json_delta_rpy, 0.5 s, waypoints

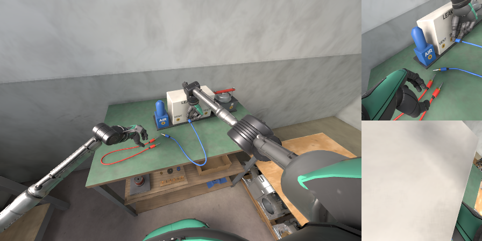R 619 -227 876, -1 42 -91, 10 -90 -42, 9, tips 15 33 124, 23 56 124, 5 58 124, -10 43 56, -22 41 51. L 501 54 893, -6 -25 -97, -97 24 -1, 27, tips 15 -26 124, 24 -67 125, 6 -68 125, -10 -40 66, -21 -39 59. Base. Camera 103 -22 1384, 70 -20 -69, -26 -96 1

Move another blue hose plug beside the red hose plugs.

{"right": {"position": {"x": -0.5, "y": 2.5, "z": -1.8}, "rotation": {"roll": 0.1, "pitch": -0.2, "yaw": -1.1}, "grip": 0.16, "thumb": {"thumb_x": 0.2, "thumb_y": -4.3, "thumb_z": -0.2}, "index": {"index_x": 0.0, "index_y": 4.3, "index_z": 0.0}, "middle": {"middle_x": 0.0, "middle_y": 3.8, "middle_z": 0.1}, "ring": {"ring_x": -0.3, "ring_y": -0.6, "ring_z": 0.2}, "little": {"little_x": 0.5, "little_y": -0.4, "little_z": 0.4}}, "left": {"position": {"x": 0.9, "y": -0.2, "z": -0.6}, "rotation": {"roll": 0.2, "pitch": 0.4, "yaw": -0.5}, "grip": 0.27, "thumb": {"thumb_x": 0.1, "thumb_y": 0.1, "thumb_z": 0.0}, "index": {"index_x": -0.9, "index_y": 0.2, "index_z": 0.6}, "middle": {"middle_x": 0.0, "middle_y": -0.2, "middle_z": 0.1}, "ring": {"ring_x": 0.0, "ring_y": 0.0, "ring_z": 0.1}, "little": {"little_x": -0.5, "little_y": 0.0, "little_z": -0.5}}, "base": {"forward": 0.0, "left": -0.2, "turn_left": 0.0}}
